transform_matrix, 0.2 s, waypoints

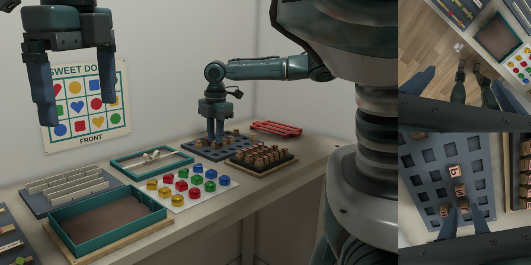R 383 -434 47, 0 0 -100, -87 49 0, 27. L 384 162 295, 0 0 -100, 0 -100 0, 110. Base. Camera 91 515 398, 32 -89 -32, -94 -34 -1
right matrix: -0.486 -0.874 0.004 0.383 -0.874 0.486 -0.001 -0.434 -0.001 -0.004 -1.000 0.047; gripper: 0.027
left matrix: 1.000 0.000 0.000 0.384 0.000 -1.000 -0.001 0.162 0.000 0.001 -1.000 0.295; gripper: 0.110
base: 0.000 0.000 0.000

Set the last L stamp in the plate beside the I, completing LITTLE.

right matrix: -0.488 -0.873 0.002 0.383 -0.873 0.488 0.002 -0.434 -0.003 0.000 -1.000 0.033
left matrix: 1.000 0.000 0.000 0.384 0.000 -1.000 0.000 0.162 0.000 0.000 -1.000 0.296
